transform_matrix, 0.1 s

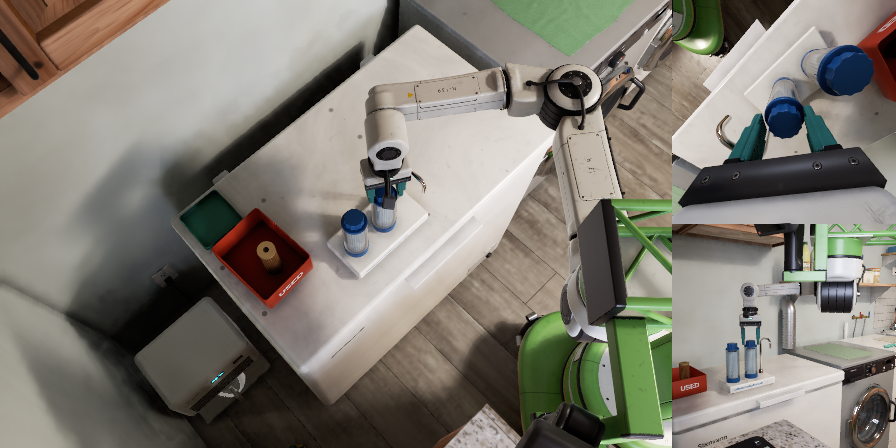R 678 -302 1051, 0 0 -100, 97 26 0, 53. Base. Camera 681 264 2204, 8 -39 -92, -100 -5 -7
matrix: -0.258 0.966 0.002 0.678 0.966 0.258 -0.001 -0.302 -0.001 0.002 -1.000 1.051; gripper: 0.053
base: 0.000 0.000 0.000

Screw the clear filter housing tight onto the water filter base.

matrix: -0.642 0.766 0.002 0.678 0.766 0.642 0.000 -0.302 -0.001 0.002 -1.000 1.050
